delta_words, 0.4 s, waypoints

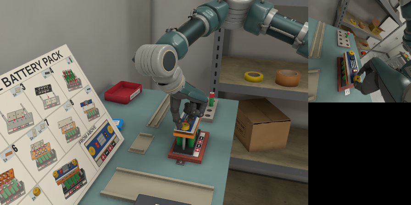R 83 410 721, 0 100 1, 82 0 57, 8, tips 16 30 124, 16 62 125, 7 45 63, -10 42 56, -22 41 51. Base. Camera 517, 0 44 90, 100 0 0

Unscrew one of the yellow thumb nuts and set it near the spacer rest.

R down 2 tipaway 0 close 8t500510497i501489497m500500500r500501500l501499501 B500500500
